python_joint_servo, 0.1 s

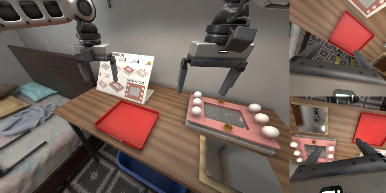R joints 128 36 -99 103 -57 97 -114, 382 -130 1030, 0 0 -100, 0 100 0, 110. L joints 126 40 -109 86 117 -97 43, 467 220 1010, 0 0 -100, 0 -100 0, 110. Torso joints 286. Base. Head 6 36. Camera 128 9 1176, 81 8 -58, 10 -100 0
right.servo_j([2.238, 0.635, -1.734, 1.792, -0.999, 1.689, -1.994])
right.gripper.move(0.110)
left.servo_j([2.202, 0.706, -1.910, 1.508, 2.033, -1.693, 0.748])
left.gripper.move(0.110)
torso.move(0.286)
base.move(0.000, 0.000, 0.000)
head.move(0.100, 0.620)

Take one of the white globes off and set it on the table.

right.servo_j([2.239, 0.635, -1.734, 1.792, -0.999, 1.690, -1.994])
left.servo_j([2.203, 0.707, -1.910, 1.510, 2.033, -1.691, 0.749])
base.move(0.000, 0.000, -0.121)
